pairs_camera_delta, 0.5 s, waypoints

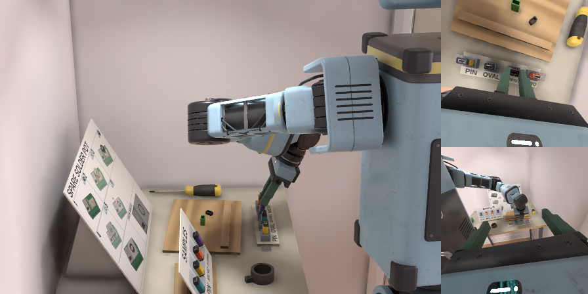R 546 -110 1775, -99 8 7, 2 -46 89, 110. L 115 134 1920, -44 83 35, -3 -40 92, 19. Base. Camera 955, 1 -92 -40

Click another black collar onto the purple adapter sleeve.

R: position x=+0 y=+0 z=+1 | L: position x=-2 y=+4 z=+2 rotation rx=-0.1 ry=-0.3 rz=-0.4 grip=-9 | base forward=+0 left=+0 turn_left=+0.0
